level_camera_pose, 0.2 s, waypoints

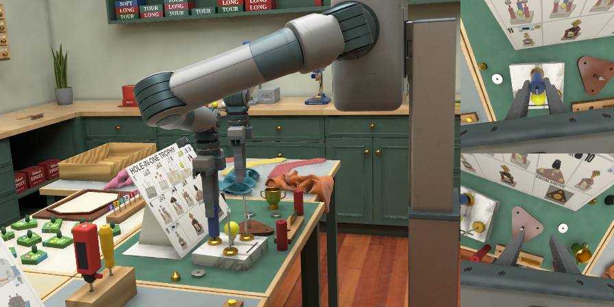R 6 474 1767, 0 100 0, 16 0 99, 56. L -81 510 1544, 0 100 0, 33 0 94, 31. Base. Camera 642, -1 22 98, 100 6 0
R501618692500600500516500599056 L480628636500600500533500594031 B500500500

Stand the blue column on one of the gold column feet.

L480630636500600500533500594021
